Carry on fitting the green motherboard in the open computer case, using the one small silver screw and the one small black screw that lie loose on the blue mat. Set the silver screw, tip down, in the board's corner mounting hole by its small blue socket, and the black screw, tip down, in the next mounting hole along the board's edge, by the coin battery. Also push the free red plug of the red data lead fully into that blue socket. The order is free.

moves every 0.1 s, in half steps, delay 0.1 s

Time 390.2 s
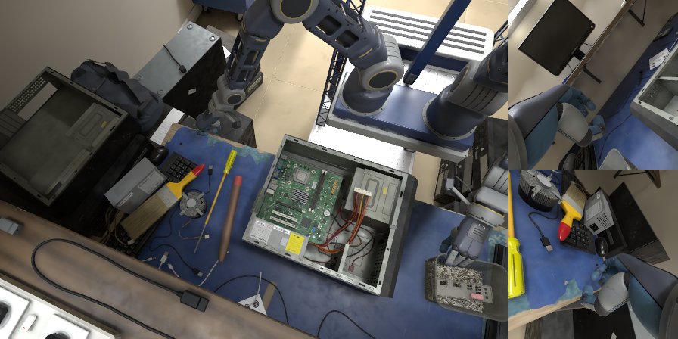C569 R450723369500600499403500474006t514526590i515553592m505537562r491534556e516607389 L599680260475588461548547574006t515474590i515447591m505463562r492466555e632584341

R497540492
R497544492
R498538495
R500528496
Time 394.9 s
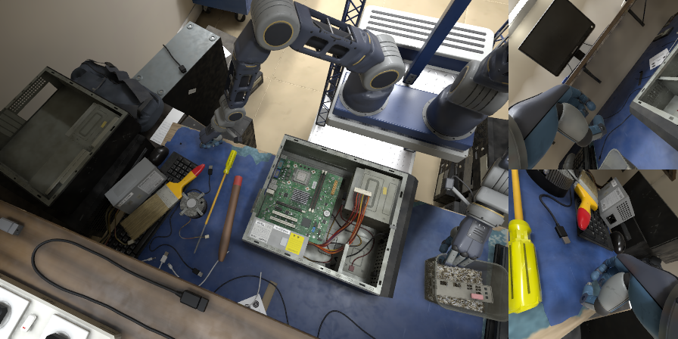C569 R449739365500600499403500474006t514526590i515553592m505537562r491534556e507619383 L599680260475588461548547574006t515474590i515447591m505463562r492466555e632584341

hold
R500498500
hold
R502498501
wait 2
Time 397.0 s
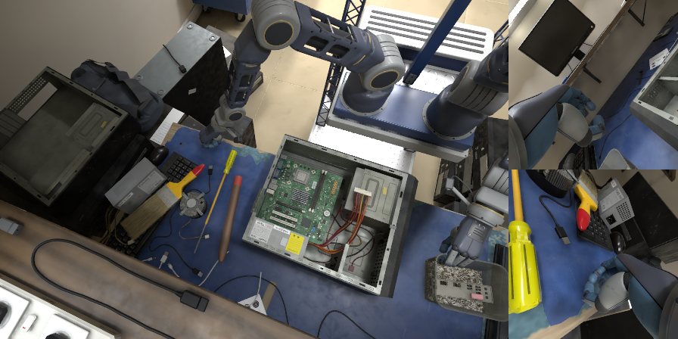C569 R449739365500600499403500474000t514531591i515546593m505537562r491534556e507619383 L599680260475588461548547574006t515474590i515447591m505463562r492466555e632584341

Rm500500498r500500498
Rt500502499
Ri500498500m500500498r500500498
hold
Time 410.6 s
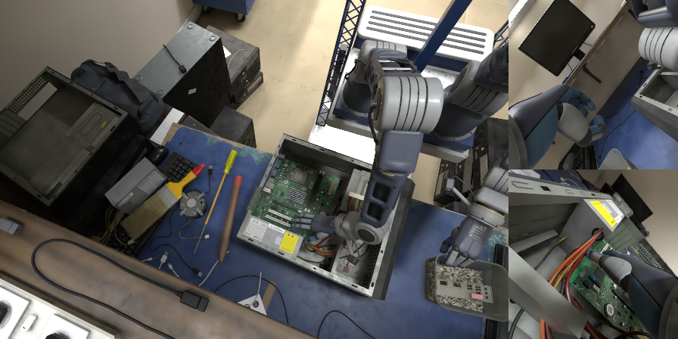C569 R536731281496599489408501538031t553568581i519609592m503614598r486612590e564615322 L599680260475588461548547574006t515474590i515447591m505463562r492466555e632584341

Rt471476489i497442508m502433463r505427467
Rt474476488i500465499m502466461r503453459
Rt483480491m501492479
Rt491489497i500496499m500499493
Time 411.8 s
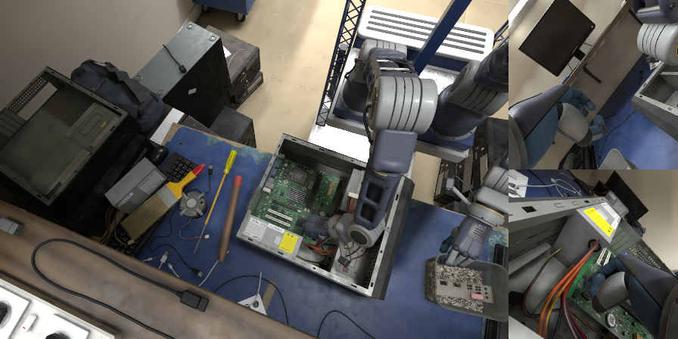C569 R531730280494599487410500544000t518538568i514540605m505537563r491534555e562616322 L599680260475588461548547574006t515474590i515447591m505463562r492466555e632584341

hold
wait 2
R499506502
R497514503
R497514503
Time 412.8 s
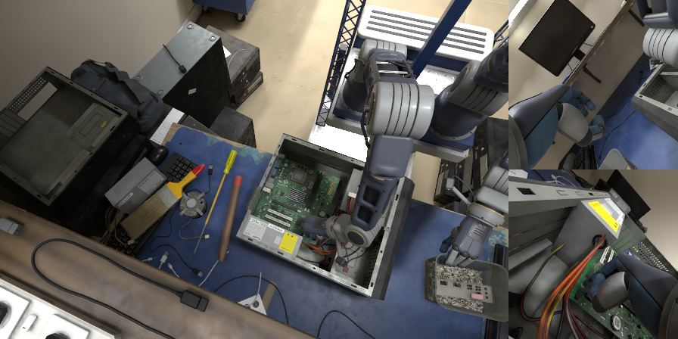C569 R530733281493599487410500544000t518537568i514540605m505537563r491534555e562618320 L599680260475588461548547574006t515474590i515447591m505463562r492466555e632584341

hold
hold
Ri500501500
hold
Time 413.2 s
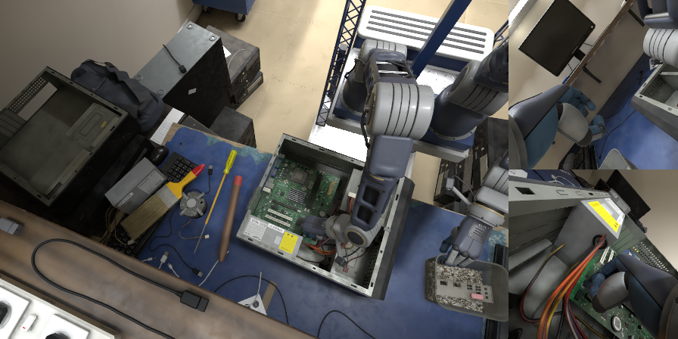C569 R530733281493599487410500544000t518537568i514540604m505537563r491534555e562618320 L599680260475588461548547574006t515474590i515447591m505463562r492466555e632584341

hold
R502500501
Ri500501500
R504500502
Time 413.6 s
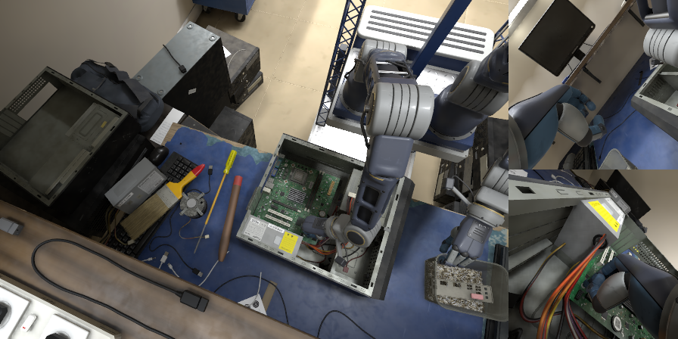C569 R530733281493599487410500544000t518537568i515539604m505537563r491534555e562618320 L599680260475588461548547574006t515474590i515447591m505463562r492466555e632584341

R504500500
hold
hold
R504502502
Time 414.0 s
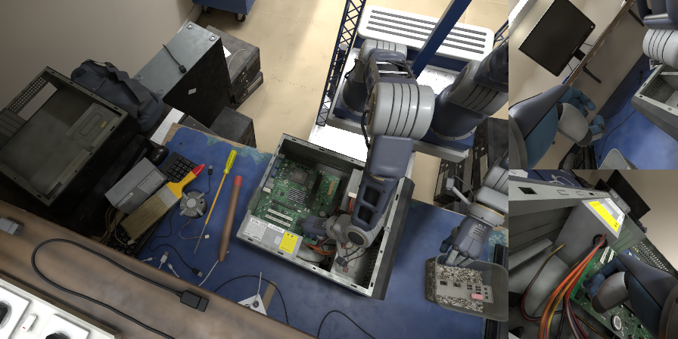C569 R531733281493599487410500544000t518537568i515539604m505537563r491534555e562618320 L599680260475588461548547574006t515474590i515447591m505463562r492466555e632584341

hold
Ri499502501
hold
hold
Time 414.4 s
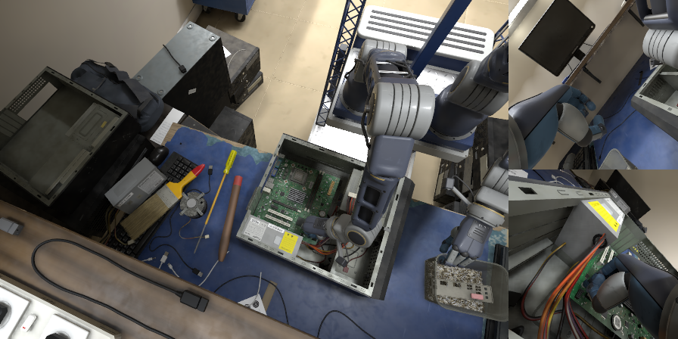C569 R531733281493599487410500544000t518537568i515539604m505537563r491534555e562618320 L599680260475588461548547574006t515474590i515447591m505463562r492466555e632584341

Ri499502501
R502500501
R502494501
R502484501
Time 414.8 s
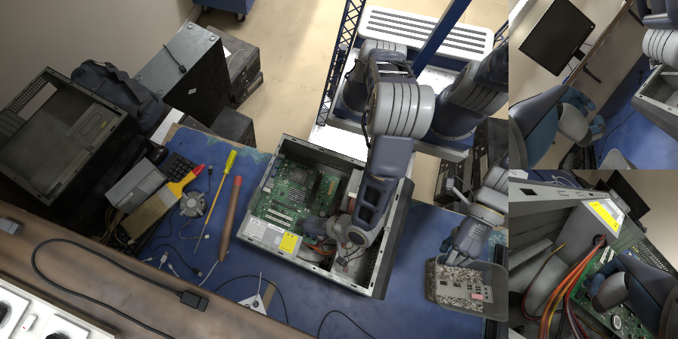C569 R531733280493599487410500544000t518537568i514542605m505537563r491534555e562618320 L599680260475588461548547574006t515474590i515447591m505463562r492466555e632584341

R501472503i500499500
R501468503
R501478503i500498499
hold
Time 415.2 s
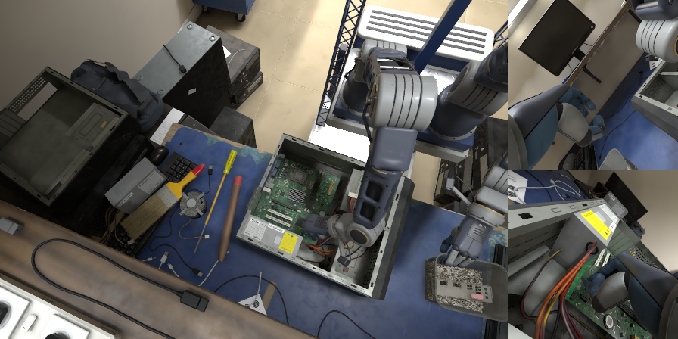C569 R531728280493599487410500544000t518537568i514541605m505537563r491534555e562615323 L599680260475588461548547574006t515474590i515447591m505463562r492466555e632584341

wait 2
Ri500501500
hold
Ri500501500
Ri500501500
R497500501
R490508504i500501500
R483518508i499502501
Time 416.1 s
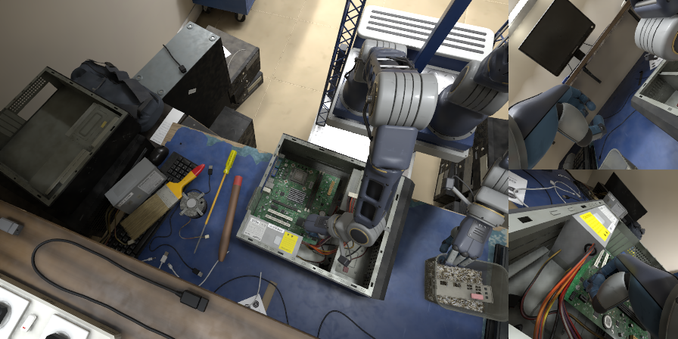C569 R531727281494599487410500544000t518537568i515538604m505537563r491534555e562615323 L599680260475588461548547574006t515474590i515447591m505463562r492466555e632584341

R485520509
R491518507i500501501
R494514504i500501500
R499510502i500501500
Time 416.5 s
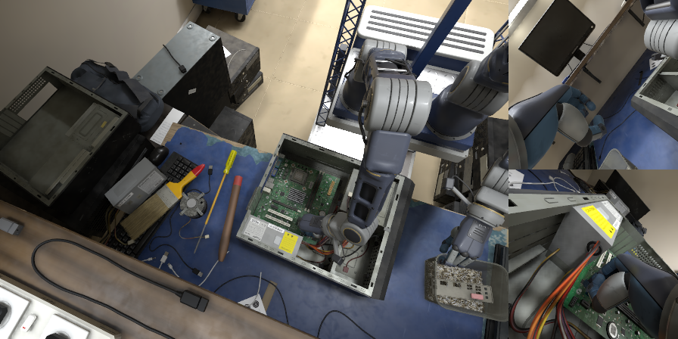C569 R528732282494599488410500544000t518537568i515539604m505537563r491534555e560617322 L599680260475588461548547574006t515474590i515447591m505463562r492466555e632584341

R502504501
R504500500
hold
hold
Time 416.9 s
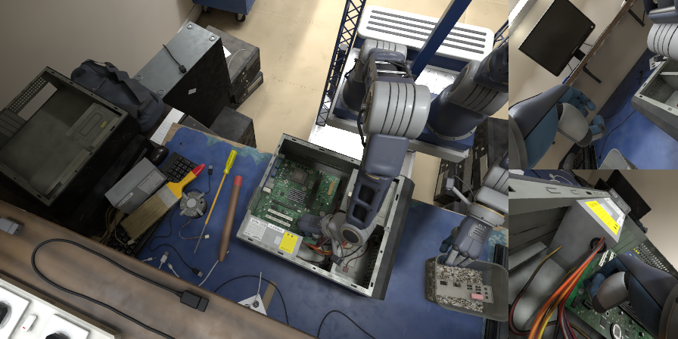C569 R528733282493599487410500544000t518537568i515540604m505537563r491534555e560618321 L599680260475588461548547574006t515474590i515447591m505463562r492466555e632584341

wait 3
R502500501
hold
R504498502
R504498502
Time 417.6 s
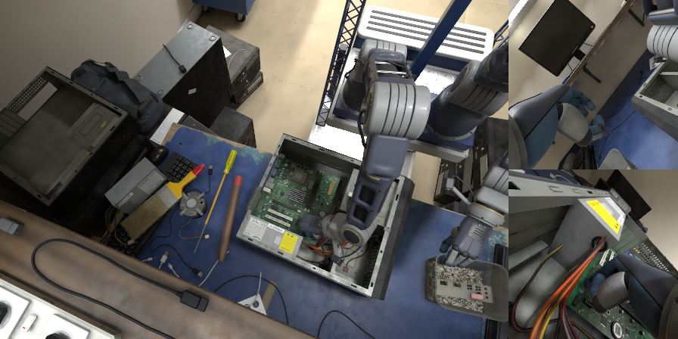C569 R528734282494599487410500544000t518537568i515540604m505537563r491534555e560619321 L599680260475588461548547574006t515474590i515447591m505463562r492466555e632584341

hold
R502498501
R502498501
hold
hold
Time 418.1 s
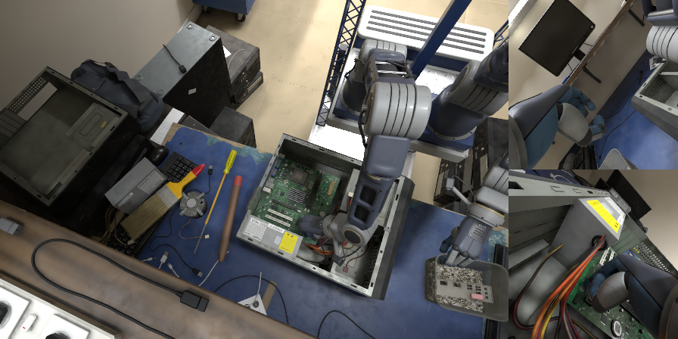C569 R529733281494599487410500544000t518537568i515540604m505537563r491534555e561619320 L599680260475588461548547574006t515474590i515447591m505463562r492466555e632584341

hold
hold
hold
hold
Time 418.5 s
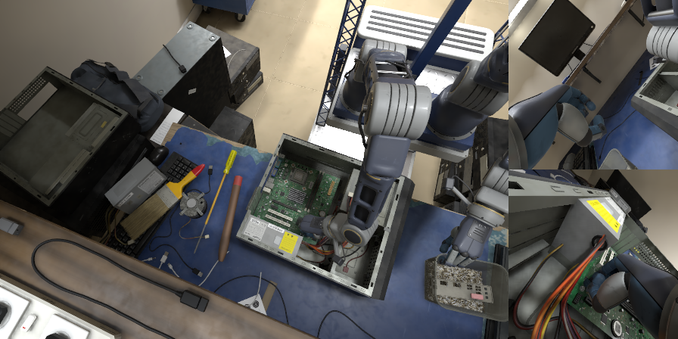C569 R529734281494599487410500544000t518537568i515540604m505537563r491534555e561619320 L599680260475588461548547574006t515474590i515447591m505463562r492466555e632584341

R502498501
hold
R503498499
hold
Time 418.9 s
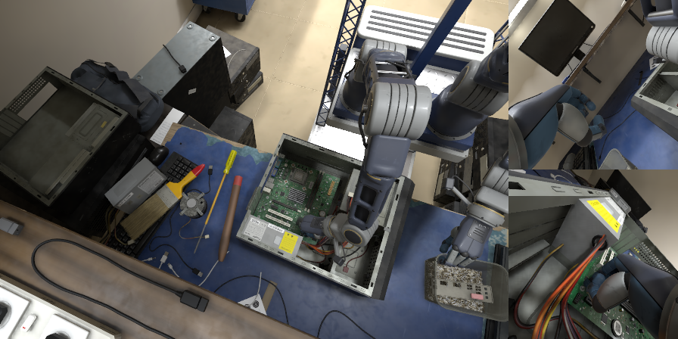C569 R529733281494599487410500544000t518537568i515540604m505537563r491534555e561619320 L599680260475588461548547574006t515474590i515447591m505463562r492466555e632584341

Ri499503501
hold
hold
Ri500498500
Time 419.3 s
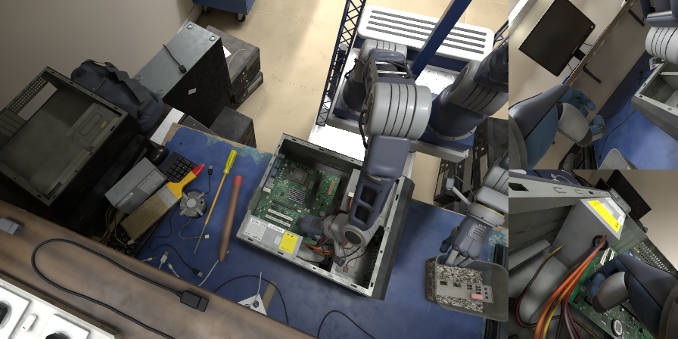C569 R529733281494599487410500544000t518537568i514543605m505537563r491534555e561619320 L599680260475588461548547574006t515474590i515447591m505463562r492466555e632584341

Ri501497499
hold
Ri500499500
hold
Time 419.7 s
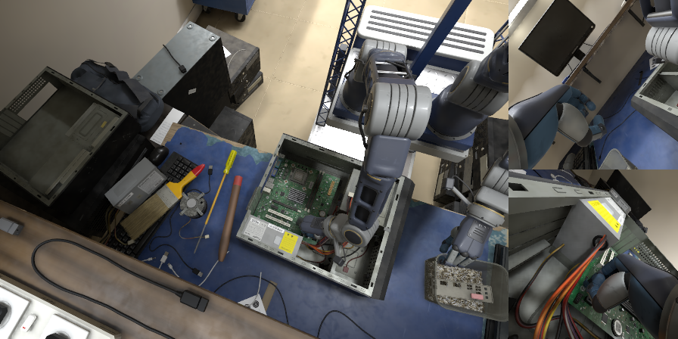C569 R529733281493599487410500544000t518537568i515539604m505537563r491534555e561619320 L599680260475588461548547574006t515474590i515447591m505463562r492466555e632584341

hold
hold
hold
hold
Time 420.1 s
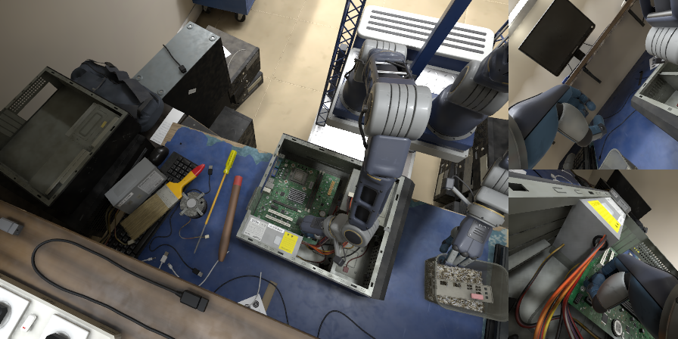C569 R529733281494599487410500544000t518537568i514540604m505537563r491534555e561619320 L599680260475588461548547574006t515474590i515447591m505463562r492466555e632584341

hold
hold
hold
hold
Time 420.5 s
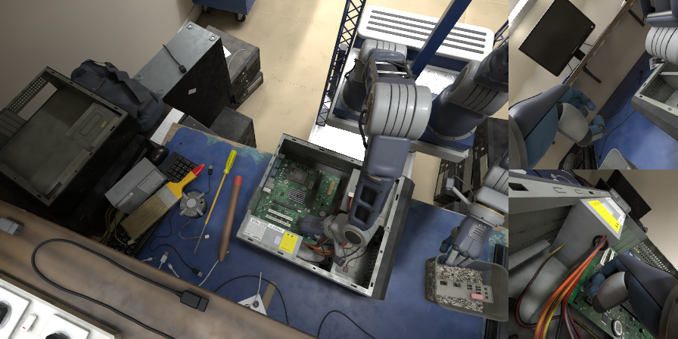C569 R529733281494599487410500544000t518537568i514540604m505537563r491534555e561619320 L599680260475588461548547574006t515474590i515447591m505463562r492466555e632584341

R499494502
R498486504
R501470503
R504454500
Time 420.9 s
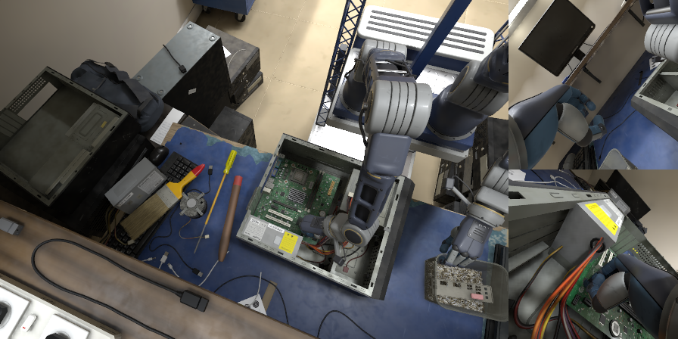C569 R529732281494599487410500544000t518537568i514540604m505537563r491534555e561618321 L599680260475588461548547574006t515474590i515447591m505463562r492466555e632584341

R504436500
R504422500
R504412502
R498408504
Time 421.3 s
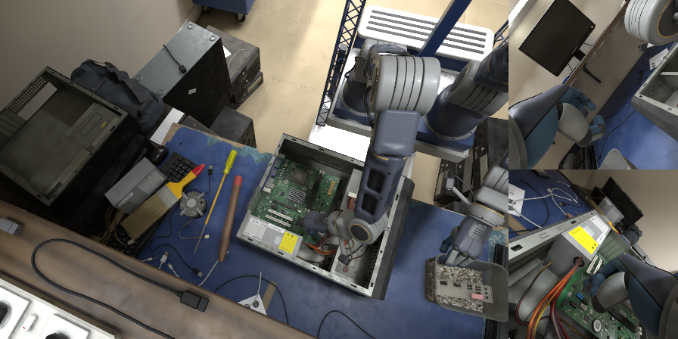C569 R530717281494599487410500544000t518537568i514540604m505537563r491534555e561610328 L599680260475588461548547574006t515474590i515447591m505463562r492466555e632584341

R482416516497498501500
R465430531496496505500
R447452547494494508500
R438470554493494510500
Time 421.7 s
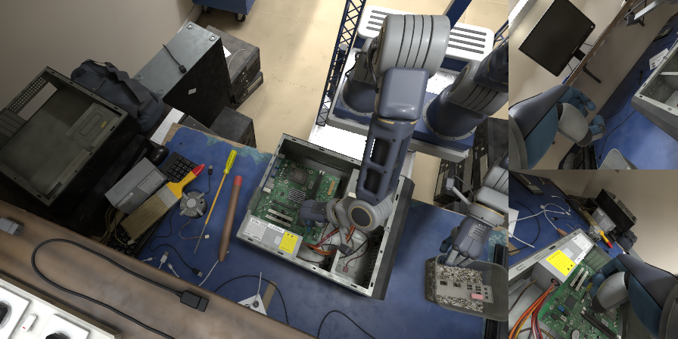C569 R524700285491598485409499542000t518537568i514540604m505537563r491534555e562599339 L599680260475588461548547574006t515474590i515447591m505463562r492466555e632584341

R441480551493494510500
R452486541495494507500
R473492523497498503500
R492496509499500502500
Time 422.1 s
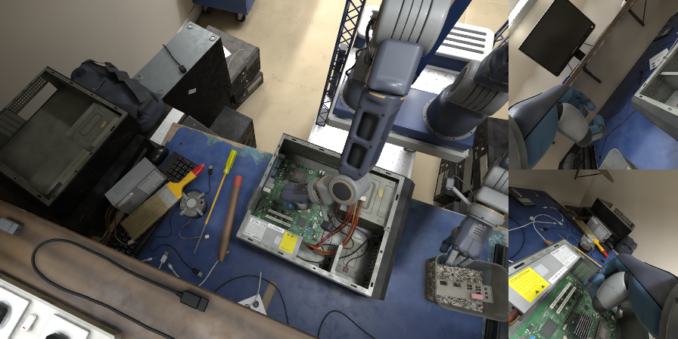C569 R512697295487597480408495538000t518537568i514540604m505537563r491534555e561594348 L599680260475588461548547574006t515474590i515447591m505463562r492466555e632584341

R501498503
hold
hold
Rt500500503i499508502
Rt498493524i498522504
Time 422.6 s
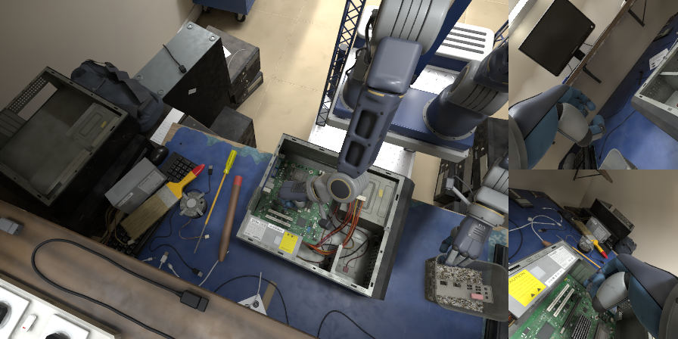C569 R512697295486597480408494538000t518537568i514541605m505537563r491534555e561593349 L599680260475588461548547574006t515474590i515447591m505463562r492466555e632584341

Rt496473536i497539501
Rt495458532i499540499
Rt496458516
Rt499476502
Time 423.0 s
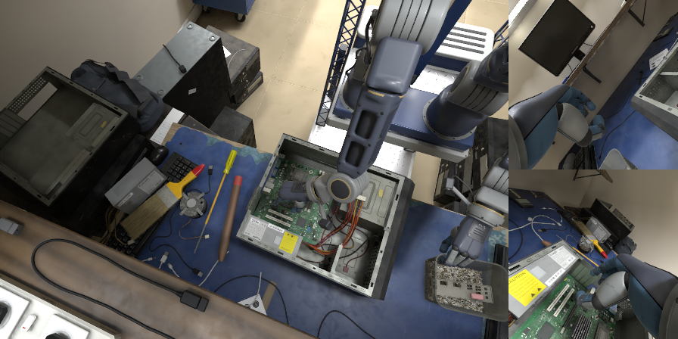C569 R512697295486597480408494538035t514509605i512576607m505537563r491534555e561593349 L599680260475588461548547574006t515474590i515447591m505463562r492466555e632584341

Rt499488498i500509498
Rt500495498
R499498502t499500500i500498500
R486498513501498503500t500508499i500490496
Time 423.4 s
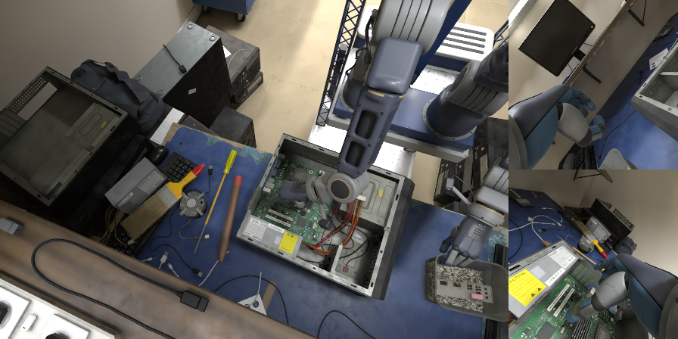C569 R512697295486597480408494538058t513491603i513587604m505537563r491534555e561593349 L599680260475588461548547574006t515474590i515447591m505463562r492466555e632584341

R469498528501496507500t500514494i500488492
R449498543500494511500t500514488i500490489
R433498556501492513500t500511487i500491488
R424498566502492516500t501510491i501490493
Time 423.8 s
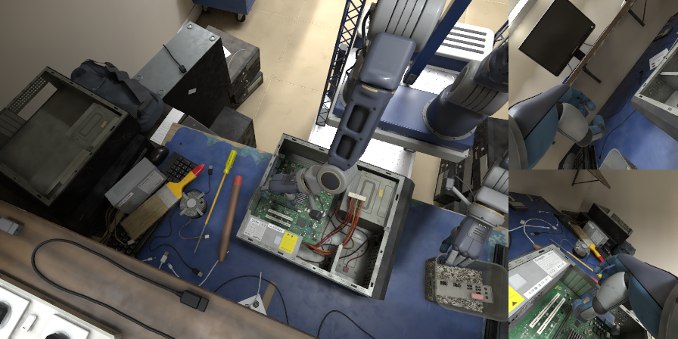C569 R503697302481596480407489535036t513506597i513573597m505537563r491534555e560593350 L599680260475588461548547574006t515474590i515447591m505463562r492466555e632584341

R421498568504492517500t501511496i501490496
R419498568504490517500t501511499i501491499
R419500568502490516500t501511500i501488500
R421500568502490516500t501508500i501495500
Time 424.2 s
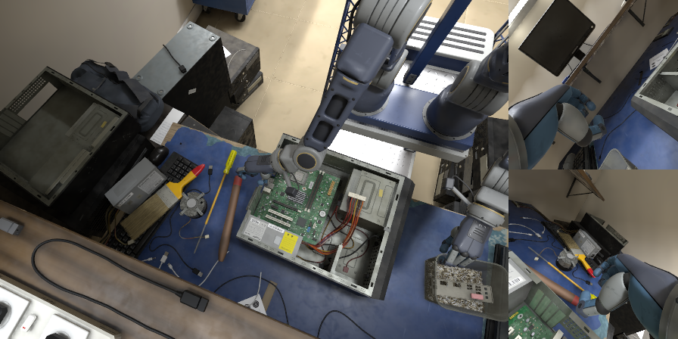C569 R485697316471594481407477528018t514518591i514561591m505537563r491534555e556592354 L599680260475588461548547574006t515474590i515447591m505463562r492466555e632584341

R421500568504490517500i501495500
R420502566503490512500t500504500i500497500
R420506566505490509500t499494499i500497499m500500499
R419510568506490502500t499495500i500498500m500500499
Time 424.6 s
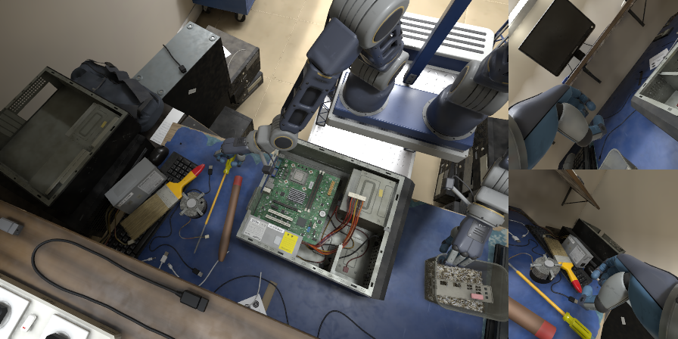C569 R467697331463591481408467520008t515525591i515554592m505537562r491534555e547594357 L599680260475588461548547574006t515474590i515447591m505463562r492466555e632584341

R418518565508490497500t500501500m500500501
R421524564510490491500t501503500m500500501
R421530562511490485500t501504500
R421534562510490481500t500500499i500498499
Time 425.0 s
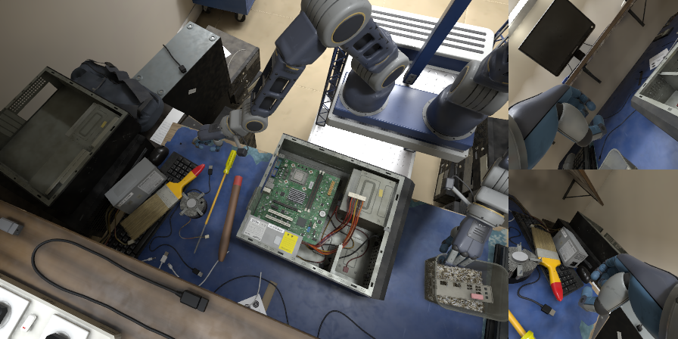C569 R450702345468594485405470511008t514524591i515553592m505536563r491534555e534599363 L599680260475588461548547574006t515474590i515447591m505463562r492466555e632584341

R421536562511490479500t500500499m500500498r500500499
R421534562514490478500i500499500m500501500r501500500
R422534560514490478500t500501500i500499500m500500499r500500499
R426538557511492479500m500500499r500500499
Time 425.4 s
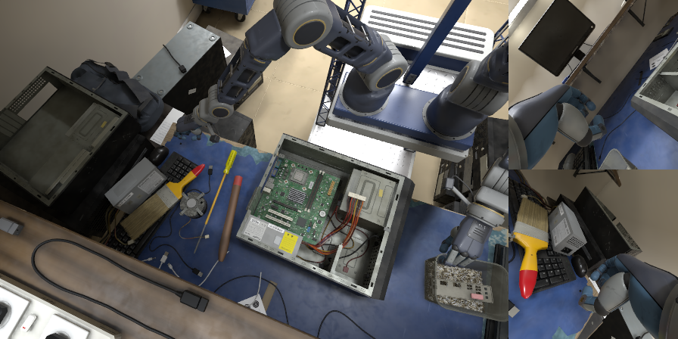C569 R433711359486599492401486502008t514524590i515552591m505537562r492534555e520607371 L599680260475588461548547574006t515474590i515447591m505463562r492466555e632584341

R430544557510492482500t500501500m500500498r500500498
R447550543508494486500t500502500i500501500m500500501r500500501
R467554527506496492500
R484550513
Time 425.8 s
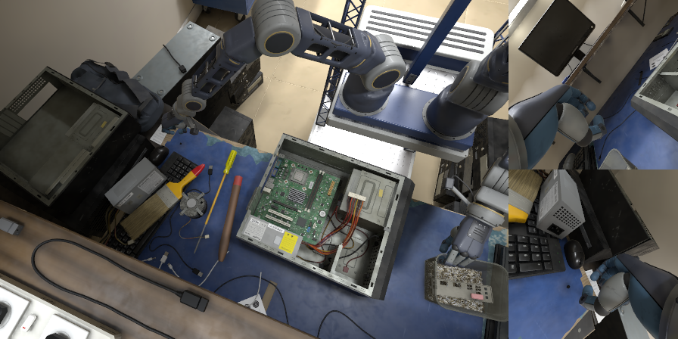C569 R419723370500600499400500496006t515526590i515552591m505536562r492534555e506623379 L599680260475588461548547574006t515474590i515447591m505463562r492466555e632584341

R495542507501498498500
R499524502500500500500
R501508503
hold
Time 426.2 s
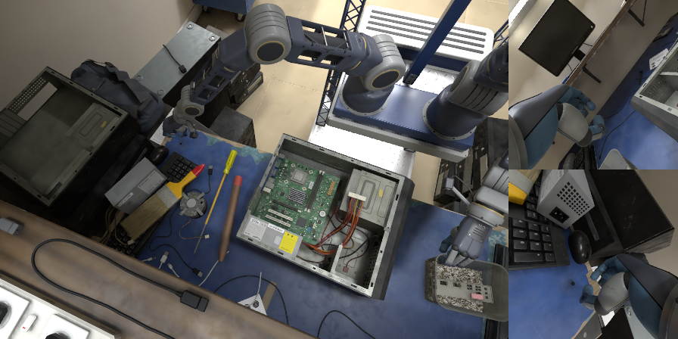C569 R418729371500600500400500495006t515526590i515553591m505536562r492534555e503627380 L599680260475588461548547574006t515474590i515447591m505463562r492466555e632584341

R502498501
hold
hold
R500514496
R498532490
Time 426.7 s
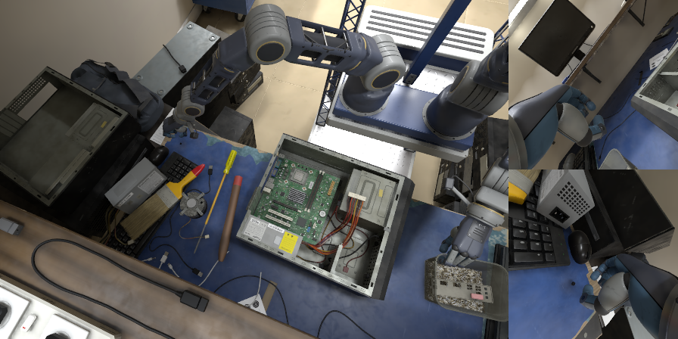C569 R418730371500600500400500495006t515526590i515553591m505536562r492534555e503627379 L599680260475588461548547574006t515474590i515447591m505463562r492466555e632584341

R498536490
R499528493
R502522496
R501516498
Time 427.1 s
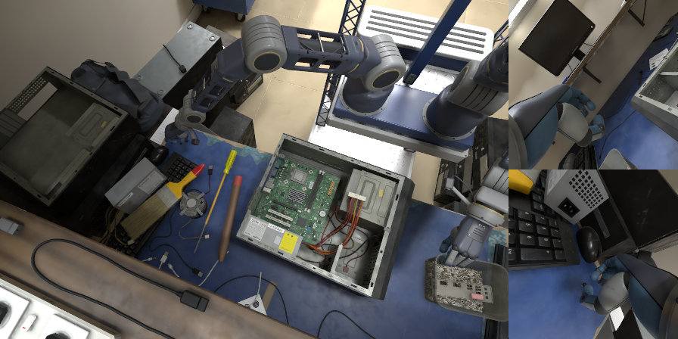C569 R417737369500600500400500495006t515526590i515553591m505536562r492534555e500632378 L599680260475588461548547574006t515474590i515447591m505463562r492466555e632584341

R500514500
R502512501
hold
R502500501
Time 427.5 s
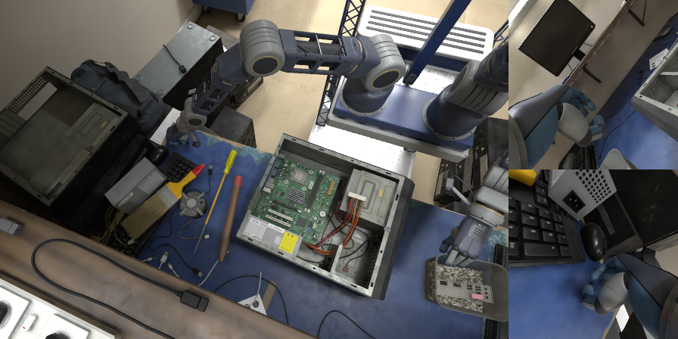C569 R417741369500600500400500495006t515526590i515553591m505536562r492534555e499635377 L599680260475588461548547574006t515474590i515447591m505463562r492466555e632584341

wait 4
R501500503
hold
hold
hold
Ri500501501
R502498501
R502492501i499501501
R503488499
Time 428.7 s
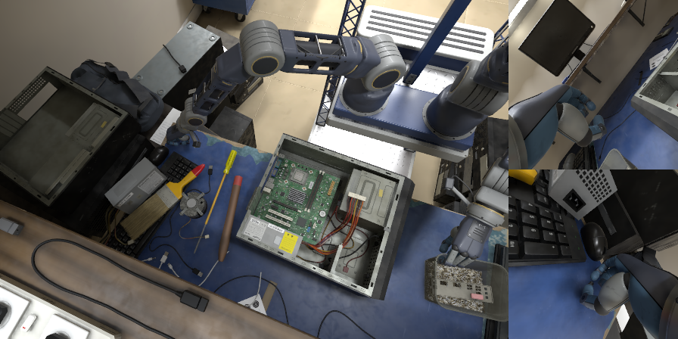C569 R417741369500600500400500495005t515527590i515553591m505536562r492534555e499635377 L599680260475588461548547574006t515474590i515447591m505463562r492466555e632584341

hold
R502494501
Ri500499500
hold
